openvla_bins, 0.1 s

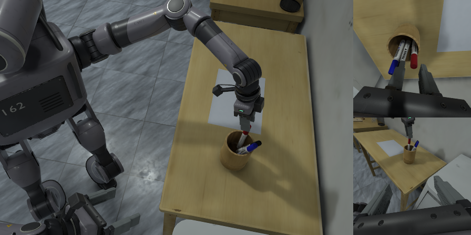R -132 215 748, 72 -15 68, 66 44 -61, 94. L 225 16 978, 18 65 74, 47 -71 52, 32. Camera 1014, 6 -55 -83

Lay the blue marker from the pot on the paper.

128 128 128 128 128 128 254 125 131 125 126 138 120 88
